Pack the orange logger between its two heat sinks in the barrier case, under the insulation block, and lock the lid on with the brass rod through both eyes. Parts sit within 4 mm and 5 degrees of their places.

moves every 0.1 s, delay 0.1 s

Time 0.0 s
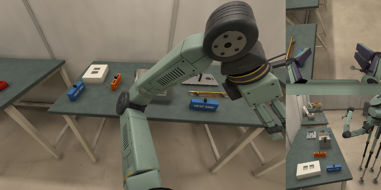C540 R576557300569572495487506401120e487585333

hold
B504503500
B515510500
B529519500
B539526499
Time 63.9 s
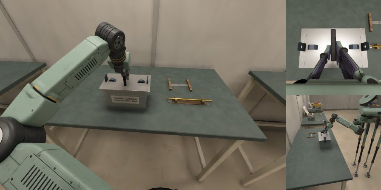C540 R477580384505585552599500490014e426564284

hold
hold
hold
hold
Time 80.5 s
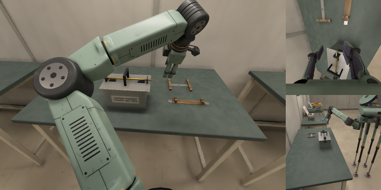C540 R529566376494587549492549413065e455542308

hold
R500500500
hold
hold
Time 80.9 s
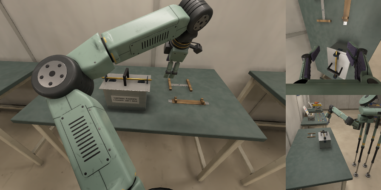C540 R529564374494587549492549413080e455540308

hold
hold
hold
hold
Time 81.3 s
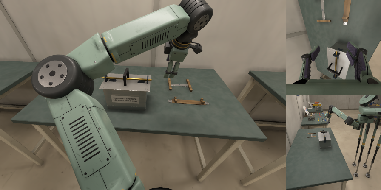C540 R529564375494587549492549413080e455540308

hold
hold
hold
hold
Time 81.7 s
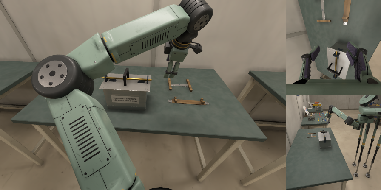C540 R529564375494587549492549413080e455540308

done
